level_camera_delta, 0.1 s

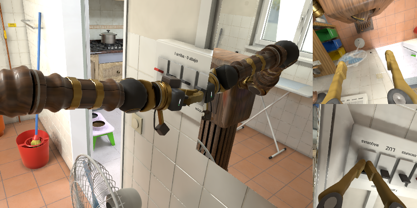R 125 232 593, 79 18 59, -60 0 80, 0. L -456 112 608, 0 100 0, -60 0 80, 100. Camera 1649, 3 41 91, 100 -8 0

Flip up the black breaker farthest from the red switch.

R493499495500500499500 L499500500500500500500
